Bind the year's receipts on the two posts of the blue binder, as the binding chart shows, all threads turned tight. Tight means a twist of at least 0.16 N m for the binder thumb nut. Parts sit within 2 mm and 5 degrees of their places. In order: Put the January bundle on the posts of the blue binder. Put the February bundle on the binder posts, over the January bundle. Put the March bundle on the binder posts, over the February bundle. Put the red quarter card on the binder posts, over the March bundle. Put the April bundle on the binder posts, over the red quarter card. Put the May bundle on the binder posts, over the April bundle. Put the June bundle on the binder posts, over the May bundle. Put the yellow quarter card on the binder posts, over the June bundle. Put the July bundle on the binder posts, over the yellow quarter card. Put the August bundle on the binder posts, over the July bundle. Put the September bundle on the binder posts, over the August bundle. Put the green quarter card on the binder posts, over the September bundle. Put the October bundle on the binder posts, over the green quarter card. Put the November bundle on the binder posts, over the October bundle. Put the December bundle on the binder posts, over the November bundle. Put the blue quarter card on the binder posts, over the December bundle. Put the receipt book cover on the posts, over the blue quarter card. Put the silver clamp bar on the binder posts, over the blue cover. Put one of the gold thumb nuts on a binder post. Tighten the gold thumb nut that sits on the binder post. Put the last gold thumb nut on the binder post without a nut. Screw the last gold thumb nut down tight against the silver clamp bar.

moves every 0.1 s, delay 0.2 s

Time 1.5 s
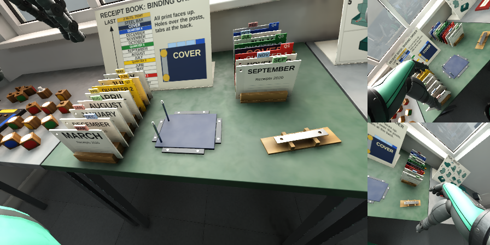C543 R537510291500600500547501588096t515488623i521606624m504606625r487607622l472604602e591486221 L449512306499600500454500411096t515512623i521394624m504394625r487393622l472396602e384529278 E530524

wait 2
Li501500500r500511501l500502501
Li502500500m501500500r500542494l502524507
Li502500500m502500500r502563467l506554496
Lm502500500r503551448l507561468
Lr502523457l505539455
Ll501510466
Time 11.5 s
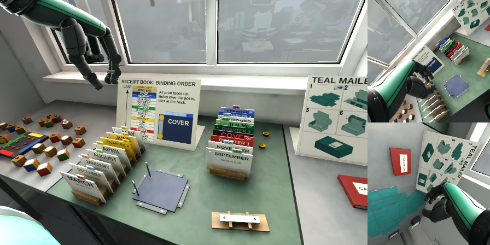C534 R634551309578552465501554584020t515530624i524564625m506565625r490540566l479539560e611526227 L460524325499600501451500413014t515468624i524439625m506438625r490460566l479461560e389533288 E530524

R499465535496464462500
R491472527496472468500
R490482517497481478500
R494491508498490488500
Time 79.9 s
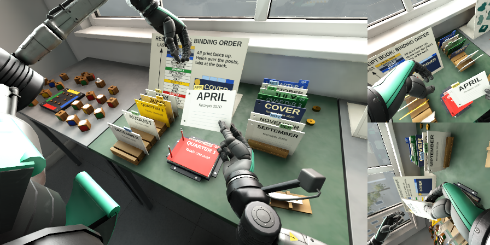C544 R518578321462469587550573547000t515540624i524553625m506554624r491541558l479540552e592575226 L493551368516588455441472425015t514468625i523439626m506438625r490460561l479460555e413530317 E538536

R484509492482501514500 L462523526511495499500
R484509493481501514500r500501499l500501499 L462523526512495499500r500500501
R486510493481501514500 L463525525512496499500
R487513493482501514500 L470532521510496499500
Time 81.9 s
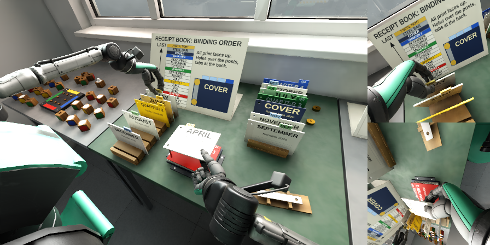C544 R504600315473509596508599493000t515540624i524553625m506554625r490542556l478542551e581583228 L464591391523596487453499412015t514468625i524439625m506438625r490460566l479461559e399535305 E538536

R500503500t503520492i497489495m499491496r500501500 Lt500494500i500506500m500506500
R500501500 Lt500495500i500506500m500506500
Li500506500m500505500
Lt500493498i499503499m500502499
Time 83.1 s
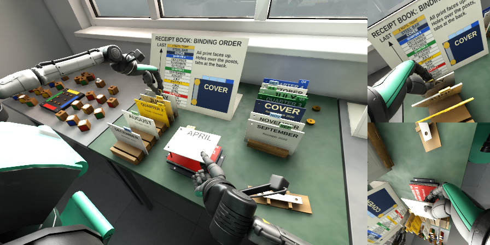C544 R504603315473509596509599493000t515540624i524553625m506554625r490543556l478542551e581583228 L464591391523596487453499412000t515459625i523446626m506446626r490460561l479460556e399535305 E538536

R499510502491499492500 L500460500
R499504502490500493500 L500453501t503475490r499499498l500499498
R499500502491500495500t502515494i498491496m500494497 L501448501
R499499502494500497500t500505499i499496499m500498499 L505448497498500500500
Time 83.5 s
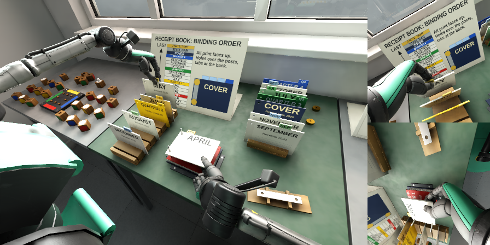C544 R504609316474522594519597483000t516540624i524554625m506553625r490543556l478542551e579582231 L464577391523597487453500412000t515459625i523446626m507446626r491460559l479460553e398534304 E538536

R498500502t500499500i500499500m500501500 L511452491497501500500r500499499l500499499
Rt499498500i499500500 L523466481494503501500
Rt499497500i499500499m500501500 L534481472491505501500
Rt500498500i500502499m500502500 L540491467489505501500r500499499
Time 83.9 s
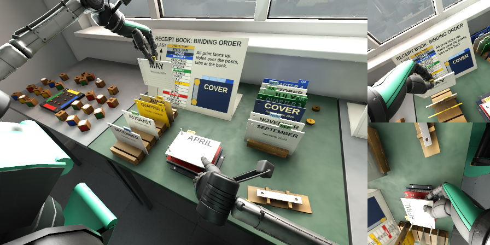C544 R504609316475530592523594476001t516539624i525556626m506555625r490543556l478542551e577581235 L467556388523596484452497412000t515459625i523446626m507446626r490458557l478459552e401532306 E538536

R501499500t500495500i500506499m500505500r500499501l500499501 L541494466489505501500
R506500498m500505500r500498504 L541495465489505501500
R512501497t499497500m500505500l501498505 L541495465488505501500e516497514
R516502496r500499507l501499504 L541495465488505501500
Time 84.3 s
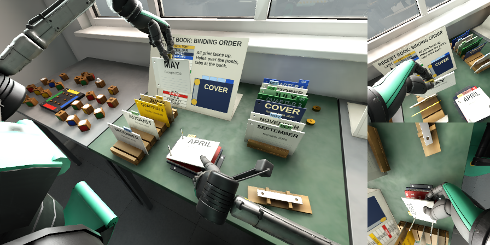C544 R504609316475529592522594476008t516535624i524559625m506558625r490542557l478541551e577580235 L484552374519593468446483418000t515459625i523446626m507446626r490458556l478458551e406532311 E538536

R516502496m500504501l501498504 L541494465489506501500
R516502496m500503501r500500504l500499504 L541496465489506501500
R514500497501500499500t500499500m500501500r500500502l500500504 L540495466489505501500
R508494498505499498500m500499500r500500502 L533496472491504501500
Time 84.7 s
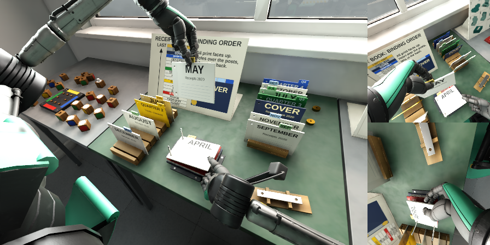C544 R510610314475530592522594476014t515533624i524562625m506562625r490540564l479539556e581580232 L501550358514587452440469426000t515459625i523446626m507446626r490458556l478458551e413531317 E538536

R503489499509498495500 L525497479493503500500
R500484499512498493500 L513498488
R500481499514498492500m500499500 L504499495
R501480499515497492500
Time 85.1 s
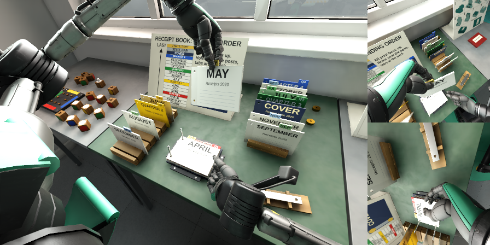C544 R513607314474523594528595485015t515532624i524562625m506562626r490540566l479539560e585579229 L514548347510580441436460434000t515459625i523446626m507446626r490458556l478458551e422532323 E538536

R503480500515497491500
R506481502515497491500
R509482502515497491500m500501500e508497493
R511483503515497492500e510497491
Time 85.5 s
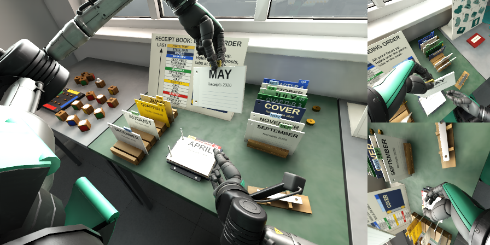C544 R514598314472505596540592506014t515532624i524562625m506561626r490541566l479539560e587577229 L514548346511580441436460434000t515459625i523446626m507446626r490458556l478458551e423532323 E538536

R511483502515497492500t500499501i500501501
R512483503516497491500m500501500
R513483503516497491500t500499500i500501500
R513483503515497492500
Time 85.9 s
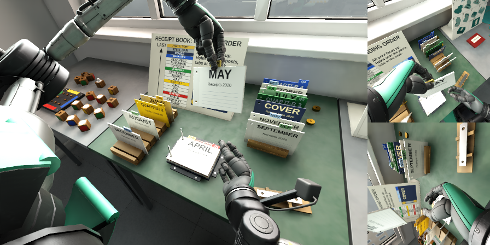C544 R519590315467488594550582528016t515531625i524563626m506562626r490541566l479539560e591575226 L514548346511580441436460434000t515459625i523446626m507446626r490458556l478458551e423532323 E538536

R512483503515497492500t500499500m500501500
R512483503515497491500t500499500
R513483504515497491500t500499500i500501500
R513484504515497492500
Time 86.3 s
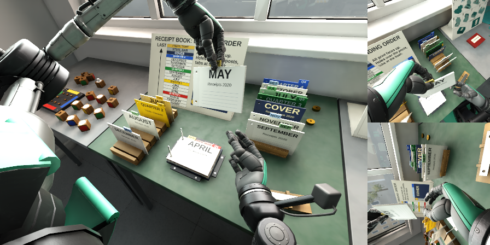C544 R524582317460472587558566547018t515531624i524563625m506563626r490541566l479539560e596572222 L514548346511580441436460434000t515459625i523446626m507446626r490458556l478458551e423532323 E538536

R512484503515497492500t500499500m500501500
R510486503513498493500
R508489502509499495500
R504494501505499497500
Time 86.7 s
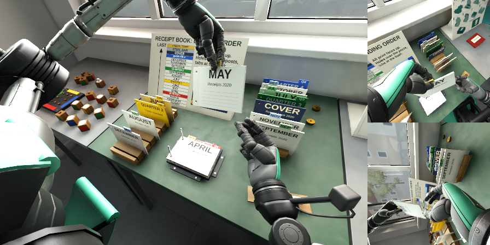C544 R529574318452460578562547562019t515530624i524564625m506564626r490541566l479539560e600569219 L514548346511580441436460434000t515459625i523446626m507446626r490458556l478458551e423532323 E538536

hold
hold
hold
R496494505499502501500
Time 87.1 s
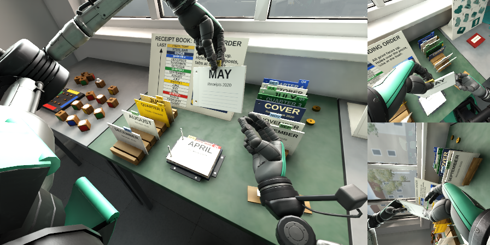C544 R530572318449457575563540566020t515529624i524564625m506565626r490541566l479539560e601568218 L514548346511580441436460434000t515459625i523446626m507446626r490458556l478458551e423532323 E538536

R493489511498503501500t500501500i500499500m500498500
R491489513t501505499i499498500m500497499r500500499
R492492512t500503500i500498500m500497500r499500500
R494493511t501504499i500499500m500498499
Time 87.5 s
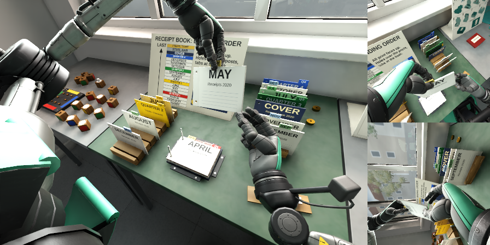C544 R528569322452458577565542564019t515530624i524564625m506564626r490541566l479539560e599568221 L514548346511580441436460434000t515459625i523446626m507446626r490458556l478458551e423532323 E538536

R495494509499500500500t501509498i500496499m500495499r500500498l500500498
R496496506t500503500i500496500m500496500r501500500l501500500
R498498503i500496500m500496501
Rt499500502i500497501m500496501r500500501l500500501
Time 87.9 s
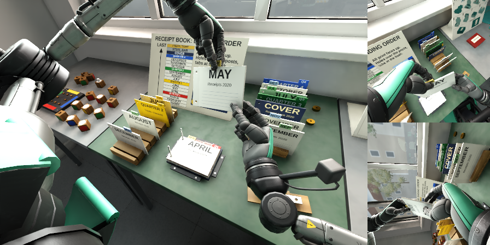C544 R526567326452458577564543563007t516537623i524560625m506559624r490540565l478539559e597567226 L514548346511580441436460434000t515459625i523446626m507446626r490458556l478458551e423532323 E538536

Rt500502501i500496500m500495500
Rt500504500i500495500m500494500
Rt500504500i500494500m500499500
R499500500t500504499i500499500m500498499
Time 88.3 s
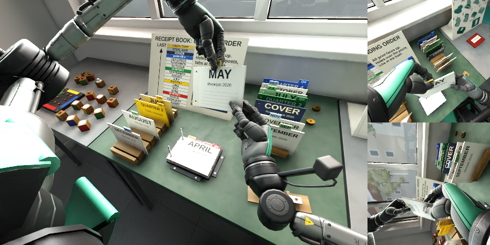C544 R525567326452458577565543563003t515537625i524556625m506554626r490540566l478539560e596567226 L514548346511580441436460434000t515459625i523446626m507446626r490458556l478458551e423532323 E538536

Rt501513496i499497498m499494497r500500499l501500499 Lt503481493i499510496m498510496
Rt502520492i498493496m499490495r500500497l501500497 L500499501t501494498i500503499m499503499
Rt503523489i497490495m499488493 L500498501t500501500i500499500m501500500
Rt502522490r500500497l501500497 L500496502t500501500i499499500m501499500
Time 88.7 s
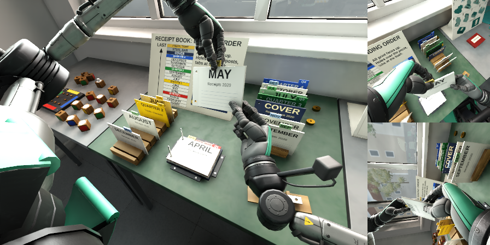C544 R525567326452458577565543563000t515539625i524554625m506554626r490540565l479539559e596567227 L514548346511580441436460434000t515459625i524446626m506446626r490458556l478458551e423532323 E538536

R500501498t502522490i497489495m499487493r500500497l500500498 L499494504t500499500i499501500
R497509494498500502500t502522491i498489496m498488494l500500498 L496486512t500499499i499500499
R494517489495501505500r500500497l500500498e497507498 L490481520502499501500t500503499i499497499m500496499
R489518489490501509500 L477494523507498502500t500508499i500492499m500492499r500502503l500500502
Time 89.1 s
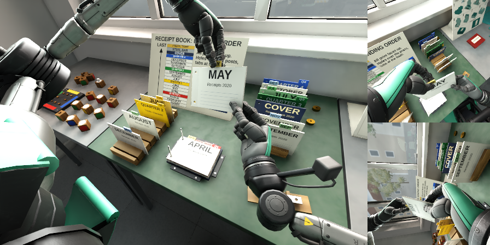C544 R525567326452458577565543563000t516540624i523554625m508553625r490540561l479540555e596567226 L514547348511580441436460434003t515462626i523444627m507444626r490458556l478458551e424531323 E538536

R485514491485501513500r500501497l500501498 L465512523512498503500t500507500i501493500m500494500r500502506l501502505e475499488
R483511492482501515500 L458523523514497504500i501497500r500502506l500501503
R483510492482501515500 L457525522515497504500t500501500m499500500r500500503l501503504
R484510493482501515500t503523490r499501498l500501498 L458527521515497504500r500500502l501502503
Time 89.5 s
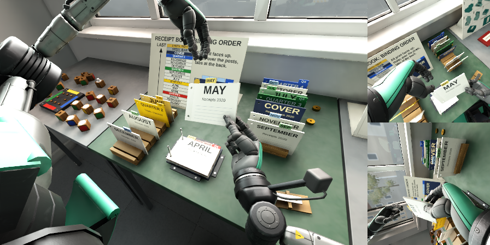C544 R520575322459466585557563553000t515540624i523554625m505552625r490541558l479540553e594571226 L503547358510587451439466428015t515468625i523438626m507438626r490460560l479460555e420530321 E538536

R485511493482501516500 L459526522515497504500r500500502
R484510493482501516500 L458526522514496504500r500500502l500500502
R484510493482501515500t502523490r500502499 L458527521514496504500r500500502
R484510493482501515500 L458527521515497504500r500500502
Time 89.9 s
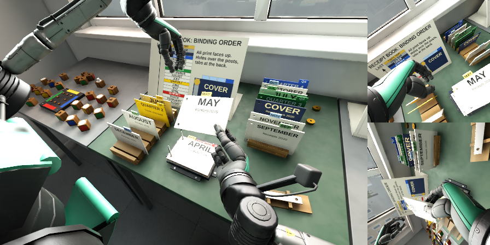C544 R514580319467481592541586532000t515540624i523554625m505552625r490542556l478541551e590574229 L485558369506596472445480419015t515468624i523438626m506438625r490460564l479462558e407532313 E538536

R485511493482501516500 L460528520515497504500l500499501
R486513494482501515500 L465533517513497503500
R487517495484501513500 L473539513510498502500
R492522497490500508500 L485538508
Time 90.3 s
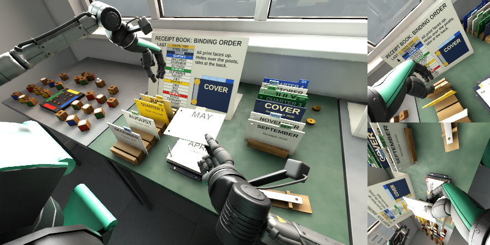C544 R507586316471499596520598507000t515540624i523553625m505552625r490543556l478541551e585577231 L467570378501600493450494413015t515468624i523438626m506438625r490460566l479461559e397532302 E538536

R497523499496500504500 L495532503
R500516500 L500518500
L500506499
hold
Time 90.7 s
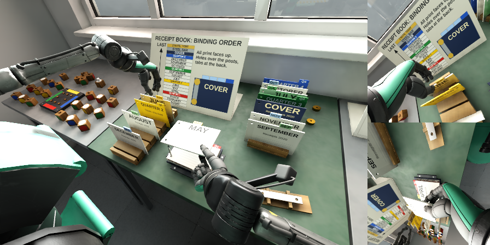C544 R504595315471509595509599494000t515540624i523553625m505552625r490543556l478541551e583580230 L462585381500600499451499413015t515468624i523438626m506438625r490460566l479461560e394532298 E538536

hold
R501503499501500498500 L499507501501499500500
R501506499502500496500 L498515502
R501507499502500496500 L498516502501499500500
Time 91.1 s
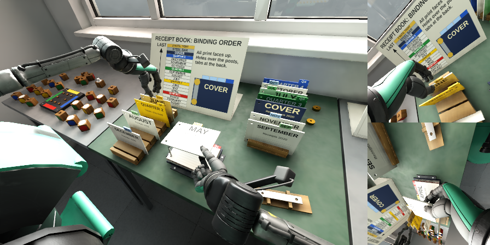C544 R504596315471508595509599494000t515540624i523553625m505552625r490543556l478541551e583580230 L462586381500600499451499413015t515468624i523438626m506438625r490460566l479461560e394532298 E538536

R500506500502500496500 L498513501
R500507499 L499510500
R500507499501500499500 L500509500t500497500i500503500m500503500
R500507500 L500506500t500495500i500505500m500505500
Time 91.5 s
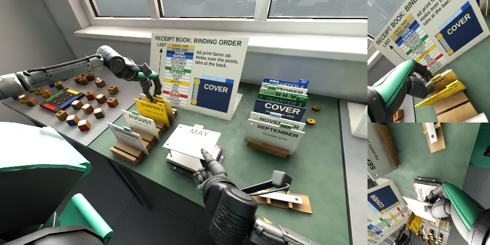C544 R505599315472508596516599497000t515540624i523553625m505552625r490543556l478541551e582581230 L461592382500600500452501412015t515468624i523438626m506438625r490460566l479461560e394532298 E538536

R500507500 L500503500t500495500i500506500m500505500
Lt500495500i500506500m500505500
L500500499t500495500i500506500m500505500
Lt500495500i500505500m500505500
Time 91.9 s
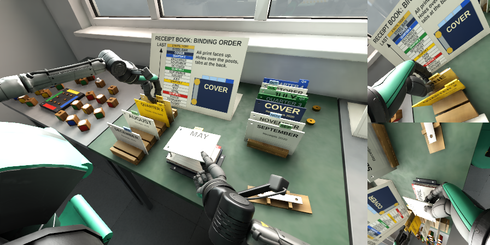C544 R505602315472507596516599497000t515540624i523553625m505552625r490543556l478541551e582582229 L461595383500600500452501412005t515463625i524444626m506443626r490460566l479461560e394532298 E538536

Lt500495498i499503498m500502498
Rt501523491i498489495 Lt501486495i498506497m500505497r500500498l500500498
Lt502478490i498510495m499508495r500500497
Lt503477490i498511495m499510495l501500497
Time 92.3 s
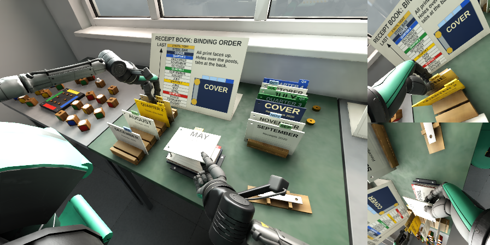C544 R505602315472507596516599497000t515540624i523553625m505552625r490543556l478541551e582582229 L461595382500600500452501412001t515462625i524446626m506446625r490460566l479461560e394532298 E538536

Li497512495r500500497
R500501500 L500498500m500511495r500500497l501499498
R500509501498500498500 L500489500r500500497l501500498
R500516502496500495500 L500478500r500500497l500500498
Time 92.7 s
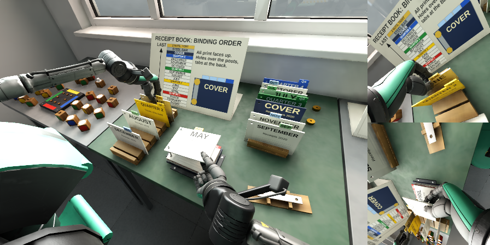C544 R505602315472507596516599497000t514539625i524553625m505553625r490543556l478541551e582582229 L461595382500600500452501412000t515460624i524446625m506446625r490460562l479461556e394532298 E538536

R499513503493500493500 L500467500
R499507502490500493500 L500460500r500499497l500500498
R499502501490500494500 L500453500e499502500
R499500502492500495500t501517493i498491496m500492496 L501449500l500499498
